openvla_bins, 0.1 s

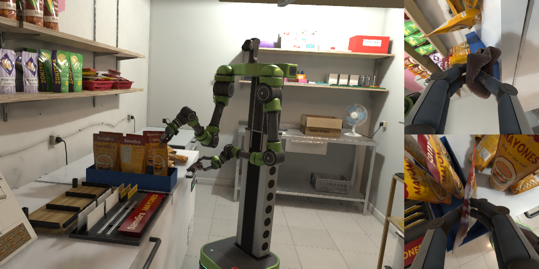R -241 50 1916, -56 73 40, 46 -12 88, 0, tips 0 -12 147, 12 0 145, -12 1 146. L -24 189 2069, -98 4 -20, 10 96 -26, 0, tips 0 11 145, 12 -7 147, -12 -5 147. Base. Camera 1477, 6 -98 -17

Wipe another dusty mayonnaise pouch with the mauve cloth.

128 128 128 128 128 128 0 128 118 132 128 137 131 128 138 131 128 128 128 128 128 128 0 128 128 128 128 128 128 128 128 128 128 128 128
